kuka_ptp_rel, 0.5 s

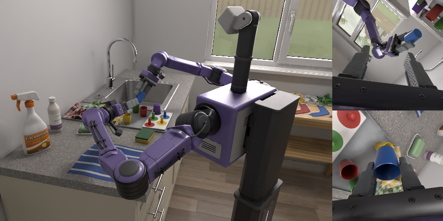R joints 91 18 106 79 76 86 -144, 552 78 1068, 8 58 -81, -2 81 58, 43. L joints 151 107 31 118 2 -71 -34, 425 245 1100, 20 -98 -1, 87 18 -45, 66. Torso joints 717. Base. Camera -428 911 1555, 63 -66 -41, -71 -70 4

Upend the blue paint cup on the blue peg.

R: PTP_REL {A1 -13.32, A2 8.02, A3 10.98, A4 13.06, A5 5.22, A6 -10.40, A7 12.22}
R: GRIP(40.8)
L: PTP_REL {A1 0.03, A2 -0.04, A3 0.04, A4 0.01, A5 0.01, A6 0.03, A7 0.06}
